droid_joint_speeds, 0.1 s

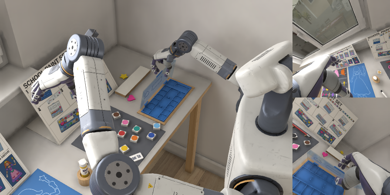R joints -9 48 34 99 46 -75 3, 440 -604 150, 0 0 -100, 94 -34 0, 32, tips 15 23 124, 23 70 126, 6 70 125, -10 40 66, -22 39 60. L joints 109 9 -73 70 69 -97 57, 625 -10 518, 0 0 -100, -100 0 0, 96, tips 15 12 123, 21 -106 124, 4 -106 125, -13 -107 122, -28 -104 102. Torso joints 659. Base. Camera 204 746 1310, 16 -70 -69, -98 -21 -1

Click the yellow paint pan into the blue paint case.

[-0.02, -0.06, -0.04, -0.04, -0.04, 0.10, -0.03, 0.67, 0.000, 0.000, 0.000, 0.000, 0.000, 0.000, 0.000, 0.000, 0.000, 0.000, 0.000, 0.000, 0.000, 0.000, 0.000, 0.00, 0.00, 0.00, 0.01, 0.00, 0.00, 0.00, 0.00, 0.000, 0.000, 0.000, 0.000, 0.000, 0.000, 0.000, 0.000, 0.000, 0.000, 0.000, 0.000, 0.000, 0.000, 0.000, 0.000, 0.000, 0.000, 0.00]
